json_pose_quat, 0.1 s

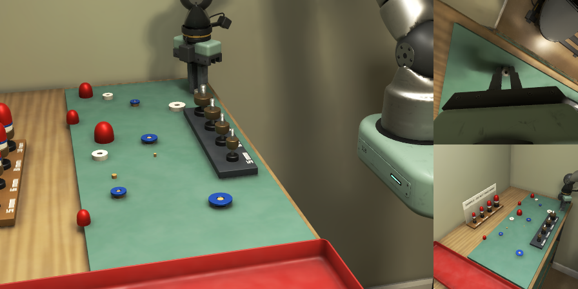R 417 -346 885, 0 0 -100, -57 82 0, 18. Camera 738 1160 1435, -22 -89 -41, -97 24 -1
{"arm": {"position": [0.417, -0.346, 0.885], "rotation": [0.000, -0.297, 0.955, 0.000], "gripper": 0.018}}

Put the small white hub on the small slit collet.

{"arm": {"position": [0.418, -0.344, 0.900], "rotation": [0.000, -0.293, 0.956, 0.000], "gripper": 0.000}}
